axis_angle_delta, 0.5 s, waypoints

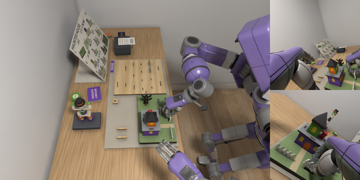R 474 -17 69, 7 0 -100, 100 7 7, 0, tips 15 39 124, 24 53 125, 7 53 126, -11 44 55. L 498 248 230, 12 -57 -82, -70 53 -47, 96, tips 15 12 123, 21 -106 124, 4 -106 125, -13 -107 122. Base. Camera 629 485 887, 2 -62 -78, -100 -4 0

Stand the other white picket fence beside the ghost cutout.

right position: 0.2 0.1 -0.8; rotation: -0.99 0.02 0.17 3.0; gripper: 0.0; thumb: 0.2 1.3 -0.4; index: -0.1 -0.6 -0.2; middle: -0.1 -0.6 -0.3; ring: 0.0 0.0 0.0
base: 0.0 0.0 0.0
